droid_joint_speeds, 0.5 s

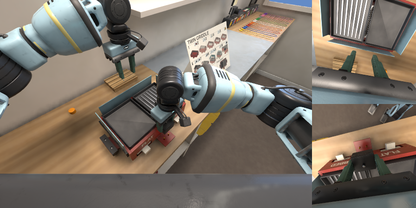R joints 89 20 -80 109 76 -99 42, 393 -38 119, 1 0 -100, -70 71 -1, 53. L joints 108 21 -78 77 89 -103 102, 545 112 252, 1 1 -100, -72 69 0, 44. Torso joints 481. Base. Head 0 50. Camera 137 0 549, 64 0 -77, 0 -100 0

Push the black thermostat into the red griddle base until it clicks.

[-0.07, 0.06, -0.04, 0.06, -0.07, 0.04, 0.00, 0.61, 0.00, 0.00, 0.00, 0.00, 0.00, 0.00, 0.00, 0.60, 0.000, 0.000, 0.000, 0.000, 0.00, 0.00]
